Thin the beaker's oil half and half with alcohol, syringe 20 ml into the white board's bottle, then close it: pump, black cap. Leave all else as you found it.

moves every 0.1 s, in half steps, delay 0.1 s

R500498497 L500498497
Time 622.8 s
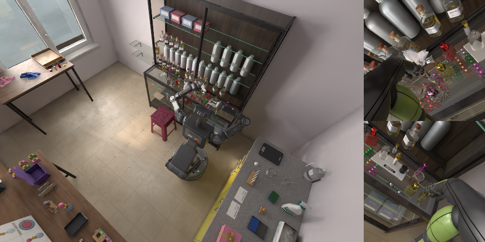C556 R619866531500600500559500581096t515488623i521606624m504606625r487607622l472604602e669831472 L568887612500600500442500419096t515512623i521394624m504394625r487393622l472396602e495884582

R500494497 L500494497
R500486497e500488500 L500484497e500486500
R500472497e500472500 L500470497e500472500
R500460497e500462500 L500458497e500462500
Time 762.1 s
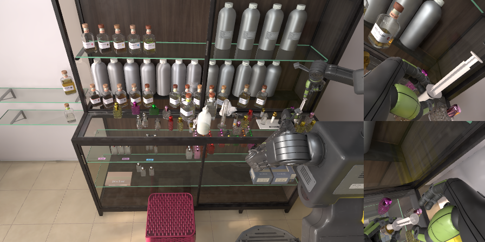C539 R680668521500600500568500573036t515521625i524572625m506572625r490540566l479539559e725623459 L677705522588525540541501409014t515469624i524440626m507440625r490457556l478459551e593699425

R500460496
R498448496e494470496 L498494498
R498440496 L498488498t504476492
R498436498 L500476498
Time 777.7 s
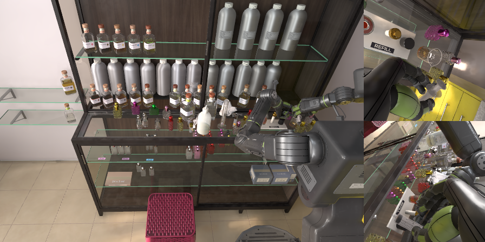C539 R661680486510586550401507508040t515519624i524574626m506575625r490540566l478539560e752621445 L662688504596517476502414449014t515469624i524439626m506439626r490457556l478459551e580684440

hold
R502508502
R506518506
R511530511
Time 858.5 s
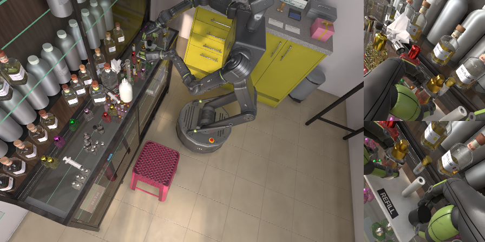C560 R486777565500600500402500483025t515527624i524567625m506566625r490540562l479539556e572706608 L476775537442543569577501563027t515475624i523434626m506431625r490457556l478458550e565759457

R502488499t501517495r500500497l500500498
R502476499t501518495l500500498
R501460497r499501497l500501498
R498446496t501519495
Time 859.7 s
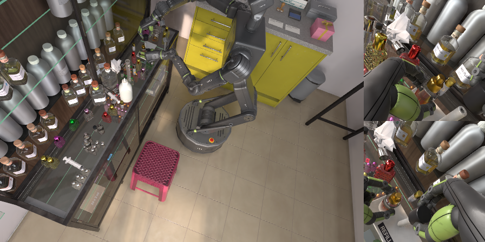C560 R479754548500600500402500483024t515527624i524567625m506566625r490542556l478542551e562695598 L476775537442543570577501564027t515475624i523434626m506431625r490457556l478458550e565760457

R490488450
R495492469
R500496485
hold
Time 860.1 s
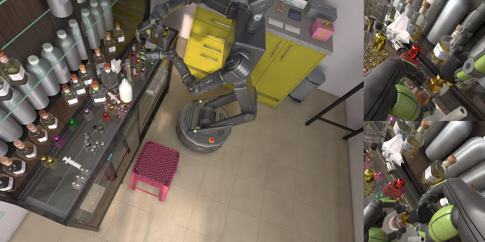C560 R477752539500600500402500483024t515527624i523567625m506566625r490543556l478542551e558695593 L476775537442543570577501563027t515475624i523434626m506431625r490457556l478458550e565760457

hold
hold
R502500499
R504504498498500501500
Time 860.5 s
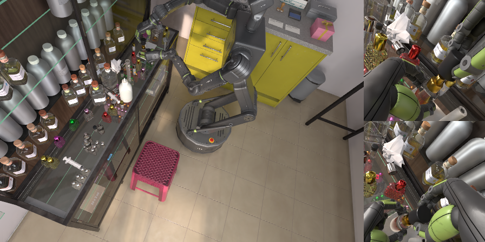C560 R477752539500600500402500483024t515527624i523567625m506566625r490543556l478542551e558695593 L476775537442543570577501563027t515475624i523434626m506431625r490457556l478458550e565760457

R504508498496500500500
R504510498496500500500
R504510498
R504508498498500501500
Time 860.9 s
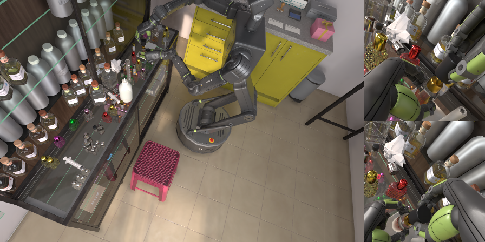C560 R477754539500600497402500483024t515527624i523567625m506566625r490543556l478542551e559697594 L476775537442543570577501563027t515475624i523434626m506431625r490457556l478458550e565760457

R504508498
R501510497
R501510497
R502510499
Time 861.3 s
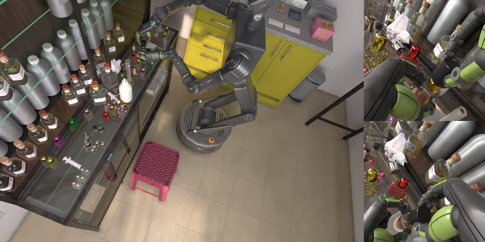C560 R477757538500600496402499483024t515527624i523567625m506566625r490543556l478542551e559698594 L476775537442543570577501563027t515475624i523434626m506431625r490457556l478458550e565760457

R502508499e498500496
R502508499e498498496
R503508496
R503510496
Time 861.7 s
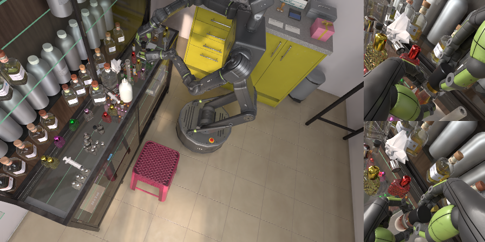C560 R477760539500600497402499483024t515527624i523567625m506566625r490543556l478542551e559698593 L476775537442543570577501563027t515475624i523434626m506431625r490457556l478458550e565759457

R504508498
R502508499
R502510499
R502512499
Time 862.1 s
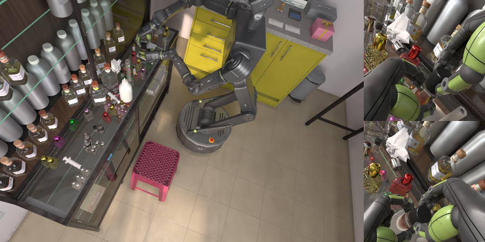C560 R477761538500600496402499483024t515527624i523567625m506566625r490543556l478542551e559700593 L476775537442543569577501564027t515475624i523434626m506431625r490457556l478458550e565759457

R502498499
R502496499
hold
hold
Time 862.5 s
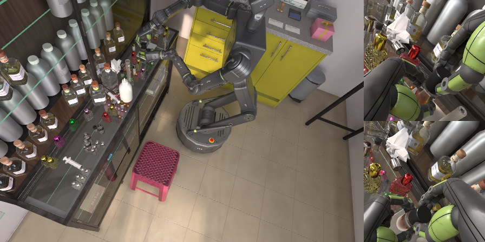C560 R477761538500600496402499483024t515527624i523566625m506566625r490543556l478542551e559699593 L476775537442543570577501563027t514475624i523434626m506431625r490457556l478458550e565759457

hold
hold
Rt501515496i499493498m500493498
Rt500503500i500498500m500498500
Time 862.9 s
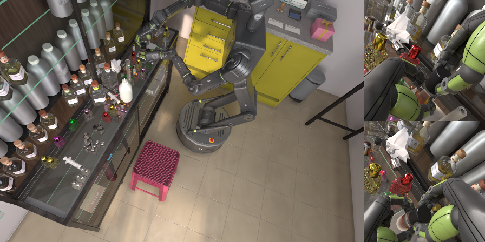C560 R477761538500600496402499483025t515527624i523566625m506566625r490543556l478542551e559699593 L476775537442543570577501563027t514475624i523434626m506431625r490457556l478458550e565759457

Rt500498500i500502500m500501500 Lt502471491i499516494
Rt500497500i500504500m500504500
Rt500497500i500504500
Rt500498500
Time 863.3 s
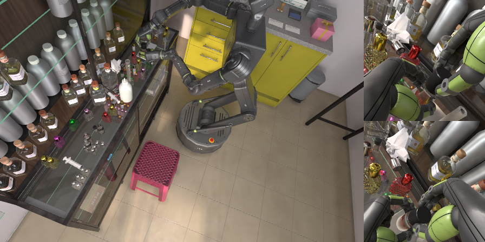C560 R477761538500600497402499483030t515523624i523569625m506568625r490543556l478542551e559699593 L476775537442543570577501564027t514476624i524435625m506432624r490457556l478458550e565759457

Ri500501500
Lt503469489m500515494
Rm500501500r500500503l500498504
Rm500502500r500499504l500499503
